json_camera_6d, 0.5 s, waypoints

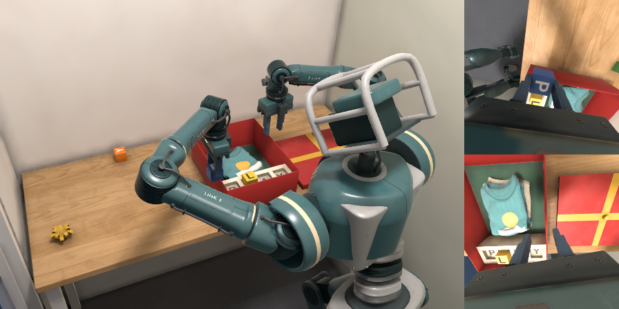R 136 -87 1509, -3 79 61, 83 -33 46, 44. L -52 41 1329, -2 79 61, -39 -57 72, 39. Base. Camera 1033, 2 -79 -61
{"right": {"position": [0.136, -0.087, 1.509], "rotation": [-0.561, -0.520, 0.644, 0.827, -0.326, 0.458], "gripper": 0.044}, "left": {"position": [-0.052, 0.041, 1.329], "rotation": [-0.919, 0.225, -0.325, -0.394, -0.572, 0.719], "gripper": 0.039}, "base": [0.000, 0.000, 0.000]}

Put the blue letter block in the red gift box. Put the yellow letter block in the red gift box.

{"right": {"position": [0.175, -0.138, 1.578], "rotation": [-0.631, -0.491, 0.600, 0.775, -0.373, 0.510], "gripper": 0.044}, "left": {"position": [-0.009, 0.030, 1.352], "rotation": [-0.919, 0.226, -0.324, -0.395, -0.572, 0.719], "gripper": 0.033}, "base": [0.000, 0.000, 0.000]}
